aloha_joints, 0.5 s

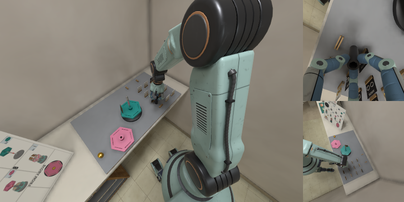R joints 8 17 114 2 40 -30, 413 -63 934, 0 0 -100, 94 34 0, 18, tips 0 -17 146, 15 8 146, -15 9 146. Torso joints 259. Base. Camera 39 176 1498, 52 -27 -81, -46 -89 0
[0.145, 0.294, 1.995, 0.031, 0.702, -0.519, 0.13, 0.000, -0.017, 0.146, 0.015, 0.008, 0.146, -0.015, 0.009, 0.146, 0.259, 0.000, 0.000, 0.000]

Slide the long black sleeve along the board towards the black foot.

[0.037, 0.216, 2.090, 0.006, 0.683, -0.392, 0.02, 0.000, -0.008, 0.142, 0.004, 0.002, 0.140, -0.004, 0.002, 0.140, 0.259, 0.000, 0.000, 0.000]
